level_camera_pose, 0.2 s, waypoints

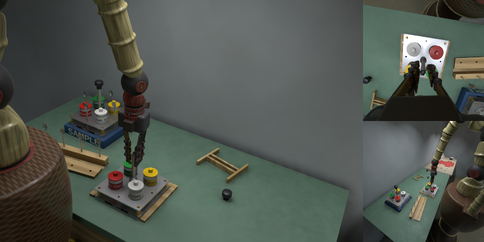R -103 738 1017, 0 100 0, -95 0 33, 22. Base. Camera 896, 4 50 87, 100 -8 0
R474685504500600500405500533022 B500500500

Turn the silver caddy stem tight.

R474685504500600500402500482022
